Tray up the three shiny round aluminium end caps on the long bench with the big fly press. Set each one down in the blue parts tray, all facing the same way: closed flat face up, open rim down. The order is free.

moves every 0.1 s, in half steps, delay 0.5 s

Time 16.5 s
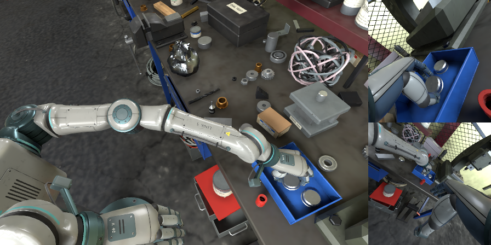C554 R467610265499600501597501524093t515490622i521603619m504605623r487605619l472601598e389558190 L561664301523597495405524519045t516486622i524425623m506426623r492470569l483469561e445609335

Lm500499500r500499503l500499506
L500498500t499500500i499497500m500498500r500500505l500499506
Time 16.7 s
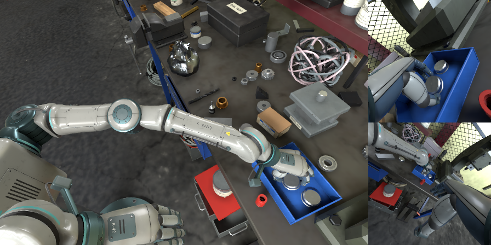C554 R467610265499600501597501524093t515490622i521603619m504605623r487605619l472601598e389558190 L561664301523597495405524519050t516489622i524423623m506424623r491470569l483469561e445609335

L500484500500502500500t499499500r500500502l500499502e498500508
L500464502500504500500t500498500i500498500r500500502l500499502
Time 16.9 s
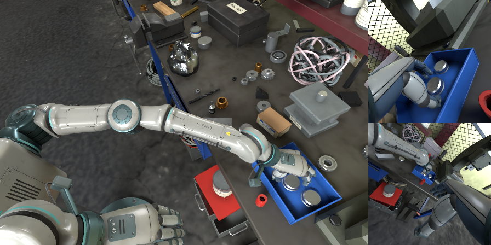C554 R467610265499600501597501524093t515490622i521603619m504605623r487605619l472601598e389558190 L561664301523597495405524519063t516494621i524416623m506415623r491470572l483469564e445609335

L495444511501504502500
L487430526501506502500t500499500
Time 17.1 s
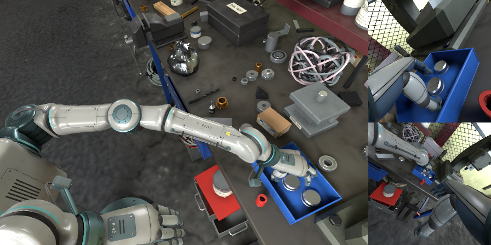C554 R467610265499600501597501524093t515490622i521603619m504605623r487605619l472601598e389558190 L561663301523597495405524519066t515495622i524415623m506413623r491469574l482468566e445609335

L472450555501510504500
L461476585502512507500
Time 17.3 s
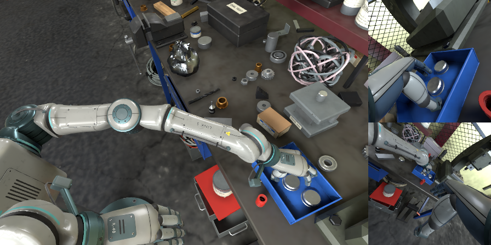C554 R467611265499600501597501524093t515490622i521603619m504605623r487605619l472601598e389559190 L561662301523597495405523520068t515495622i524412623m506412623r491469577l482468569e445609336

L458494595502514509500
L461498591502516509500
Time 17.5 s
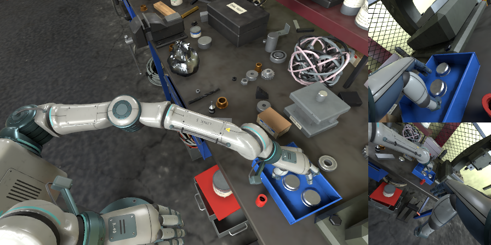C554 R467610265499600501597501524093t515490622i521603619m504605623r487605619l472601598e389559190 L561657302522597495405523521067t515494622i524412623m506412623r491469578l482467570e445606339

L463498584504516509500e473510568
L462500579504516509500
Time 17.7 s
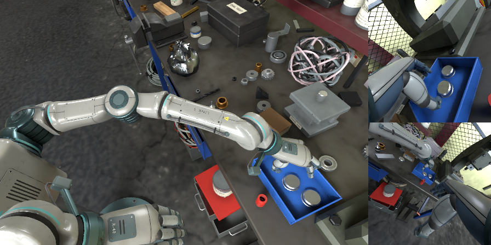C554 R467610265499600501597500524093t515490622i521603619m504605623r487605619l472601598e389559190 L558650307521598496405521525067t515493622i524412623m506412623r491469578l482467570e444601347

L463502582502516509500
L463502584502514509500
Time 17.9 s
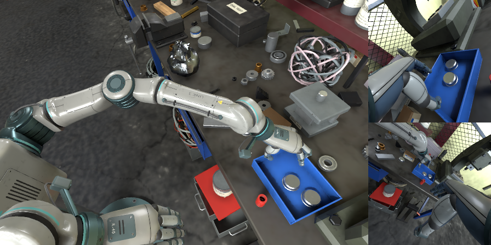C554 R467610266499600501597500525093t515490622i521603619m504605623r487605619l472601598e389559190 L554650318518598496406518529067t515493622i524412623m506412623r491469578l482467570e441599358

L466502578504514509500
L470504571504516509500
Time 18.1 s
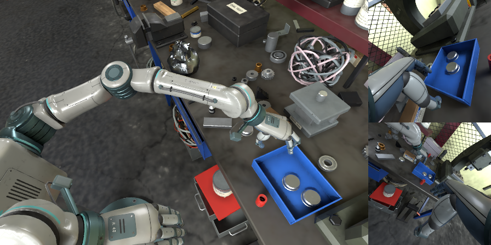C554 R467610266499600501597501524093t515490622i521603619m504605623r487605619l472601598e389559190 L550649327515599496408515535067t515493622i524412623m506412623r491469578l482467570e438600365

L476514554504516509500
L485522537504514509500
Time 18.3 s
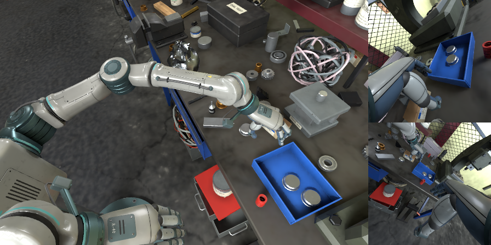C554 R467610265499600501597500524093t515490622i521603619m504605623r487605619l472601598e389559190 L546650336511599497409512541067t515493622i524412623m506412623r491469578l482467570e435601371

L493522519502512509500
L499518506502508507500
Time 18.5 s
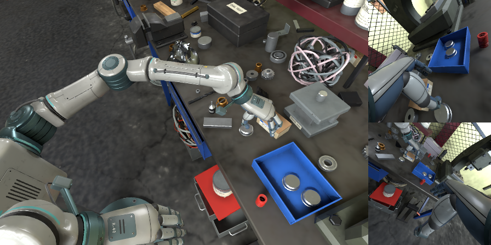C554 R467610266499600501597501525093t515490622i521603619m504605623r487605619l472601598e389559190 L542650345508600497411508546067t515493622i524412623m506412623r491469578l482467570e432601376

L500510500501504502500
L498504500
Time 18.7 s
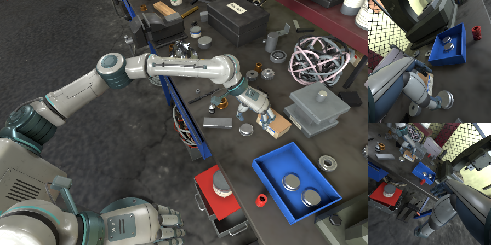C554 R467610265499600501597501524093t515490622i521603619m504605623r487605619l472601598e389559190 L539651351505600498414505551067t515493622i524412623m506412623r491469578l482467570e431602377

L500500502500500500500
hold
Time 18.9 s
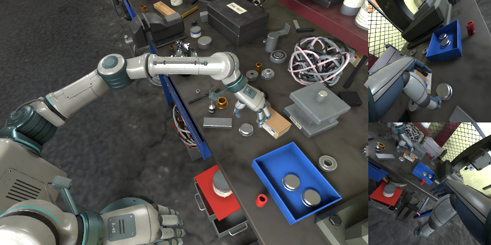C554 R467610266499600501597501524093t515490622i521603619m504605623r487605619l472601598e389558190 L538653354502600499417502555067t515493622i524412623m506412623r491469578l482467570e432603376

hold
L500514500
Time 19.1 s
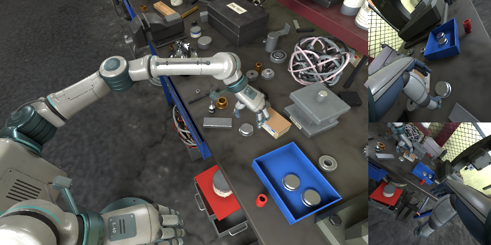C554 R467610265499600501597501524093t515490622i521603619m504605623r487605619l472601598e389558190 L538655354500600500418500557067t515493622i524412623m506412623r491469578l482467570e433604375

L500528500
L500538500
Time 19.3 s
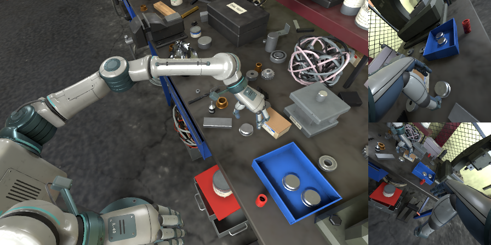C554 R467610265499600501597501524093t515490622i521603619m504605623r487605619l472601598e389558190 L538655354500600500418501557067t515493622i524412623m506412623r491469578l482467570e433604375

L500542500
L500538500
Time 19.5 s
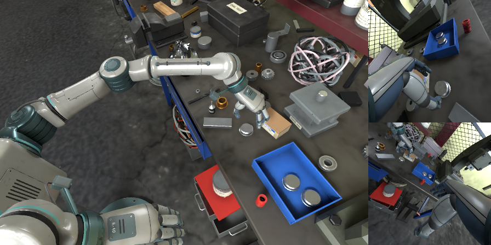C554 R467610265499600501597501524093t515490622i521603619m504605623r487605619l472601598e389558190 L538655354500600500418500557067t515493622i524412623m506412623r491469578l482467570e433604375

L502528500
L500520500
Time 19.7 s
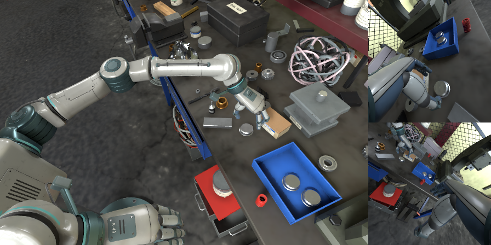C554 R467610265499600501597501524093t515490622i521603619m504605623r487605619l472601598e389558190 L538658354500600500418500557067t515493622i524412623m506412623r491469578l482467570e433605375

L500512498
L500506498
